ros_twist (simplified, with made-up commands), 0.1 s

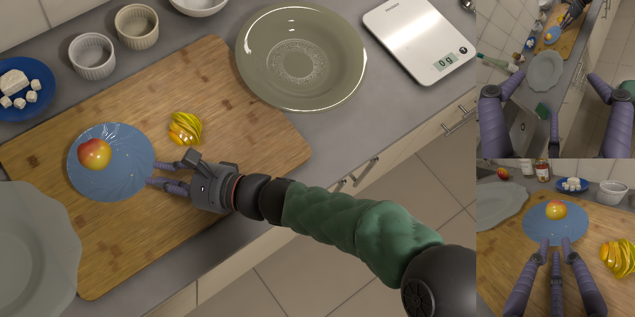R 761 -211 54, 76 51 -41, 65 -60 46, 25. L 453 194 335, 61 -52 -59, -71 -69 -12, 102. Camera 430 -72 953, 28 -29 -92, -58 -81 7

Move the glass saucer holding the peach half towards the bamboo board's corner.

right_twist: {linear: {x: 0.041, y: 0.029, z: -0.008}, angular: {x: 0.00, y: 0.00, z: 0.00}}
right_gripper: {position: 0.025}
left_twist: {linear: {x: 0.000, y: 0.000, z: 0.000}, angular: {x: 0.00, y: 0.00, z: 0.00}}
left_gripper: {position: 0.102}
